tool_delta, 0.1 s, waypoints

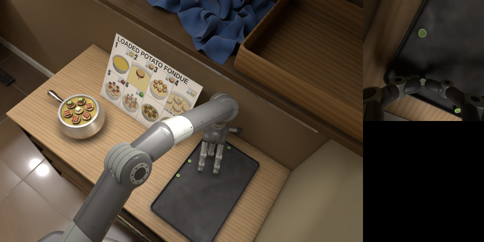R 207 1102 521, -1 100 -5, -12 -5 -99, 6, tips 0 -17 158, 30 121 161, 0 12 161, -30 119 161. Base. Camera 1923, 7 87 50, 100 -8 0

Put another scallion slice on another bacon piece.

R488525459500500500494t500501499i500498501m500498499r500497502 B501500500
